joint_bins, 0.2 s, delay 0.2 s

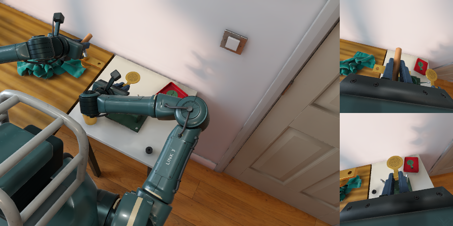R joints 107 11 -103 113 -128 95 111, 488 -9 277, 79 -14 -60, -16 -99 3, 13. L joints 97 49 -78 115 -122 77 60, 551 162 362, 77 -11 -63, -14 -99 1, 17. Torso joints 413. Base. Camera -45 -272 1138, 49 8 -87, 30 -95 9

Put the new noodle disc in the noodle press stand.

111 121 114 126 111 128 143 0 128 128 128 128 128 128 128 3 128 128 128 128
